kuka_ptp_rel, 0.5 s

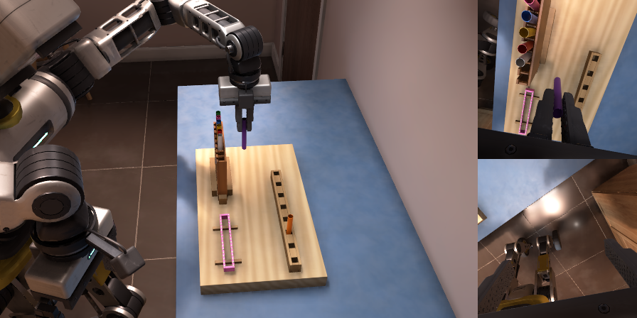R joints -16 135 37 102 -46 93 -146, 373 -279 1200, 0 0 -100, 0 -100 0, 110. L joints 121 63 -113 104 -76 91 -31, 422 312 1054, 1 0 -100, 94 34 1, 11. Torso joints 424. Base. Camera 646 -572 1754, -19 72 -66, 97 26 0

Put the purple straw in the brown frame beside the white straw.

R: PTP_REL {A1 -0.02, A2 -0.05, A3 -0.04, A4 0.12, A5 -0.06, A6 -0.10, A7 0.04}
L: PTP_REL {A1 3.92, A2 5.47, A3 -0.58, A4 11.93, A5 0.76, A6 1.28, A7 6.86}
L: GRIP(10.2)
